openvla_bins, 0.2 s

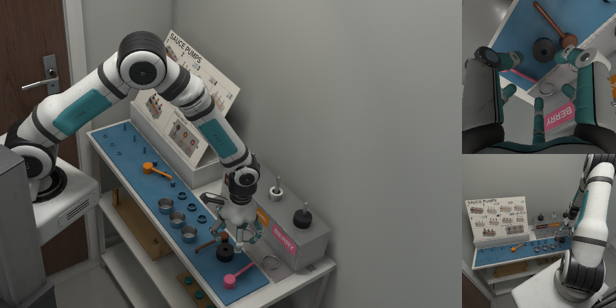R 12 231 1623, -9 76 64, 91 -19 36, 82, tips 0 -49 147, 47 -15 146, 29 40 147, -29 39 147, -47 -15 146. Base. Camera 1330, 9 -76 -64

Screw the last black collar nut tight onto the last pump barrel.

120 139 139 130 107 111 132 128 128 128 128 128 128 128 128 128 128 128 128 128 128 128 128 128 128
